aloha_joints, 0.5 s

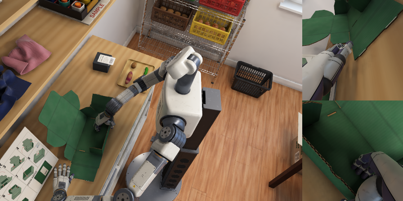R joints 27 18 -57 111 18 -96 50, 408 -15 880, -29 -5 -96, 94 19 -29, 65, tips 15 9 124, 21 91 125, 4 87 126, -13 83 122, -28 85 109. L joints 42 50 -56 55 126 -63 -120, 579 359 850, 33 -19 -93, -1 98 -20, 29, tips 56 -104 74, 27 -143 97, 5 -153 101, -18 -145 98, -40 -123 85. Torso joints 795. Base. Camera 275 860 2366, -7 -61 -79, -98 -9 15
[0.735, 0.877, -0.973, 0.953, 2.197, -1.096, -2.086, 0.31, 0.056, -0.104, 0.074, 0.027, -0.143, 0.097, 0.005, -0.153, 0.101, -0.018, -0.145, 0.098, -0.040, -0.123, 0.085, 0.467, 0.310, -0.989, 1.943, 0.319, -1.679, 0.872, 0.68, 0.015, 0.009, 0.124, 0.021, 0.091, 0.125, 0.004, 0.087, 0.126, -0.013, 0.083, 0.122, -0.028, 0.085, 0.109, 0.795, 0.000, 0.000, 0.000]

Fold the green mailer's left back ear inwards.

[0.704, 0.798, -0.964, 1.067, 2.127, -0.886, -2.086, 0.31, 0.056, -0.104, 0.074, 0.027, -0.143, 0.096, 0.005, -0.153, 0.102, -0.018, -0.145, 0.098, -0.040, -0.123, 0.085, 0.465, 0.303, -0.991, 1.907, 0.346, -1.691, 0.860, 0.65, 0.015, 0.010, 0.124, 0.021, 0.088, 0.126, 0.004, 0.087, 0.126, -0.013, 0.083, 0.122, -0.028, 0.085, 0.109, 0.795, 0.000, 0.000, 0.000]
